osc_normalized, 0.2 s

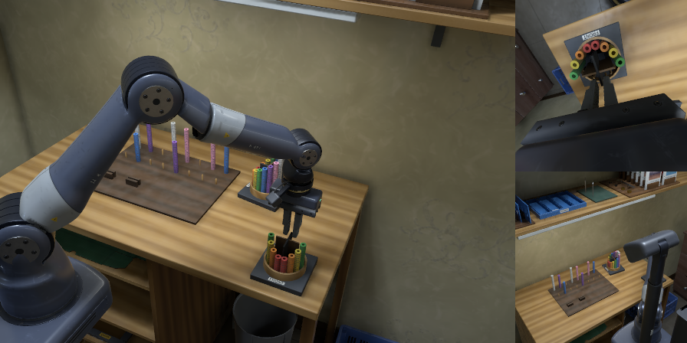R 422 -421 113, 0 0 -100, 1 100 0, 12. Base. Camera -399 -630 831, 78 29 -55, 38 -93 5

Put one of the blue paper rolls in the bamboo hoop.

[0.072, 0.077, 0.084, -0.001, 0.001, -0.007, 0.79, 0.000, 0.000, 0.000]
